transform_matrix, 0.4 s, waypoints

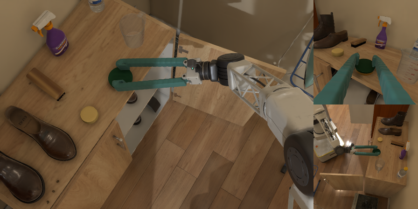R 982 379 870, 32 88 -35, 94 -34 0, 57. Camera 419 358 2045, 33 -7 -94, -22 -98 -1
matrix: 0.120 0.940 0.319 0.982 0.331 -0.340 0.880 0.379 0.936 0.000 -0.352 0.870; gripper: 0.057

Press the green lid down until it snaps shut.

matrix: 0.122 0.940 0.318 0.981 0.334 -0.340 0.879 0.379 0.934 -0.002 -0.356 0.852
